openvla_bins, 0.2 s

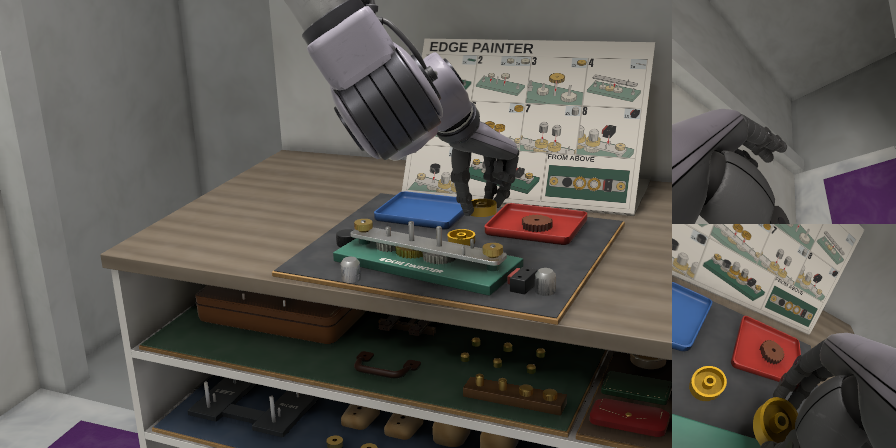R 214 -34 1414, 7 93 36, 77 -28 58, 37, tips 14 21 124, 23 73 126, 5 73 125, -12 43 56, -28 40 51. L -690 -213 1708, 7 93 36, -11 36 -92, 96, tips 15 12 123, 26 -105 124, 5 -106 125, -16 -106 122, -40 -102 103. Base. Camera 599, -7 -93 -36

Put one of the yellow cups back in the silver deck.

102 130 123 126 105 119 60 128 128 128 128 128 128 128 128 128 128 128 128 128 128 128 128 128 128 128 128 128 255 128 128 128 128 128 128 128 128 128 128 128 128 128 128 128 128 128 128
